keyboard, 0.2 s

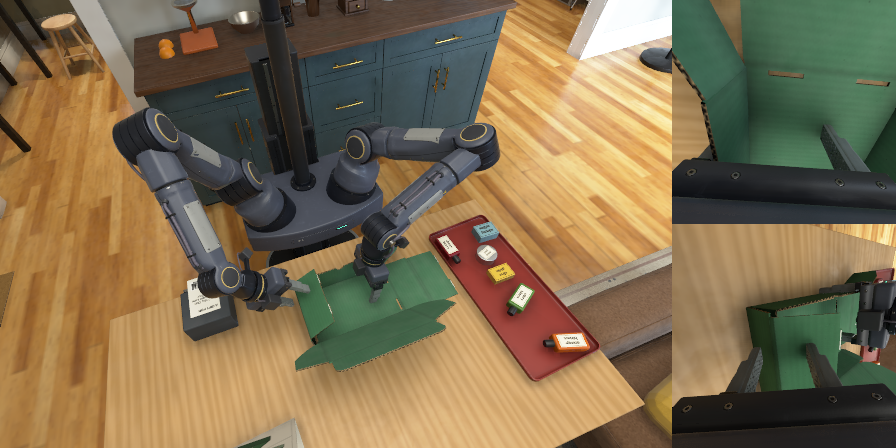R -149 807 411, 59 78 22, 73 -63 27, 51. L 28 887 481, -14 99 -8, 36 -3 -93, 88. Base. Camera 901, -5 78 62, 100 6 0

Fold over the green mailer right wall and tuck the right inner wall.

R> d12 f7 w7 k1 j4 x1 L> x1
